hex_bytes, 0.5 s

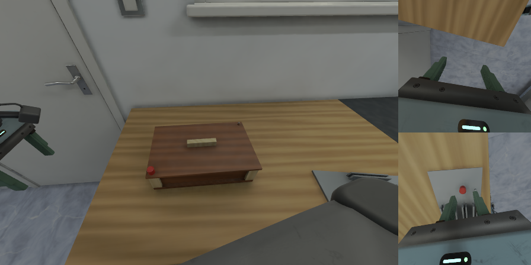R 697 405 158, 0 100 -1, 8 -1 -100, 39. L -383 293 179, 0 100 -1, 8 -1 -100, 81. Base. Head -18 45. Camera 485, 0 71 71, 100 0 0

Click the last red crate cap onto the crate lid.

7F27D78BA81E7E67E4ACB800800800800800800436800800800800800
